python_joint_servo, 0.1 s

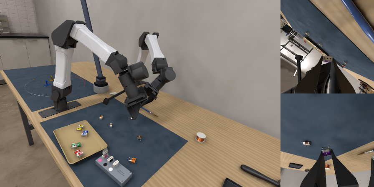R joints 25 13 108 29 90 -18, 434 -139 58, 46 21 -86, -65 74 -16, 18. L joints 31 28 98 21 40 -18, 381 -37 62, -9 -84 -53, 88 18 -44, 21. Camera 813 -586 439, -57 71 -41, 76 65 8
right.servo_j([0.444, 0.218, 1.885, 0.506, 1.578, -0.316])
right.gripper.move(0.018)
left.servo_j([0.542, 0.480, 1.709, 0.362, 0.690, -0.310])
left.gripper.move(0.021)

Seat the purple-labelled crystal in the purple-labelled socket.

right.servo_j([0.450, 0.135, 1.992, 0.380, 1.574, -0.414])
right.gripper.move(0.008)
left.servo_j([0.515, 0.522, 1.670, 0.323, 0.651, -0.194])
left.gripper.move(0.011)
